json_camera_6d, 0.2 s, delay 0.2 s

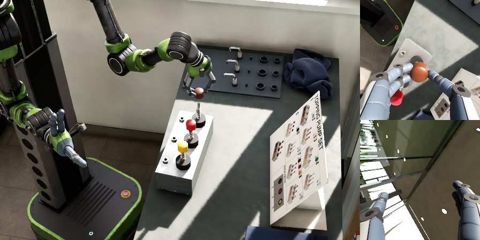R -295 51 1390, 41 -9 -91, -44 -89 -12, 126, tips 0 -75 146, 12 74 147, -12 74 147. L 72 -109 1927, 3 70 72, 97 -19 14, 27, tips 0 22 145, 12 -22 146, -12 -23 146. Base. Camera 1551, -3 -70 -71
{"right": {"position": [-0.295, 0.051, 1.390], "rotation": [0.798, -0.444, 0.407, -0.437, -0.892, -0.115], "gripper": 0.126, "thumb": [0.000, -0.075, 0.146], "index": [0.012, 0.074, 0.147], "middle": [-0.012, 0.074, 0.147]}, "left": {"position": [0.072, -0.109, 1.927], "rotation": [-0.231, -0.693, 0.683, 0.972, -0.188, 0.139], "gripper": 0.027, "thumb": [0.000, 0.022, 0.145], "index": [0.012, -0.022, 0.146], "middle": [-0.012, -0.023, 0.146]}, "base": [0.000, 0.000, 0.000]}

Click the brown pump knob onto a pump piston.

{"right": {"position": [-0.295, 0.051, 1.390], "rotation": [0.798, -0.444, 0.408, -0.437, -0.892, -0.115], "gripper": 0.126, "thumb": [0.000, -0.075, 0.146], "index": [0.012, 0.074, 0.147], "middle": [-0.012, 0.074, 0.147]}, "left": {"position": [0.069, -0.088, 1.910], "rotation": [-0.185, -0.697, 0.693, 0.982, -0.152, 0.110], "gripper": 0.013, "thumb": [0.000, 0.007, 0.140], "index": [0.012, -0.011, 0.143], "middle": [-0.012, -0.011, 0.143]}, "base": [0.000, 0.000, 0.000]}
